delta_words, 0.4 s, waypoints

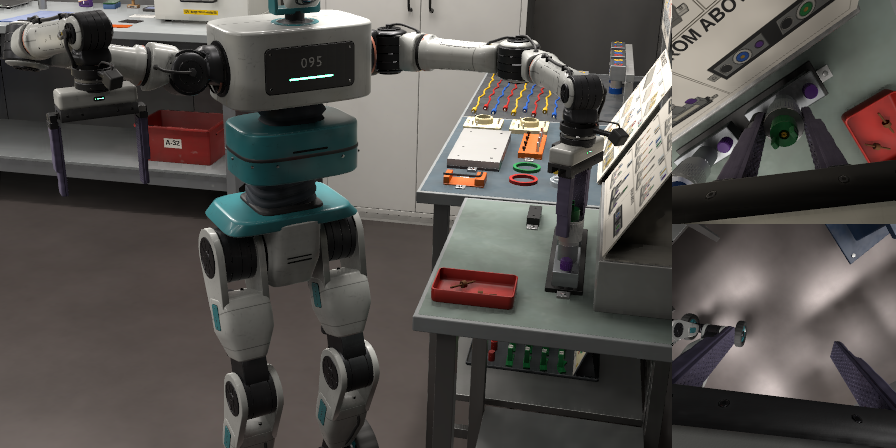R -401 525 1524, 0 100 0, -89 0 -45, 128. L 440 663 1650, 0 100 0, -66 0 -76, 46. Base. Camera 771, 0 37 93, 100 1 0

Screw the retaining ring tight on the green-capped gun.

R right 0 L right 1 cw 52 close 10 B500500500
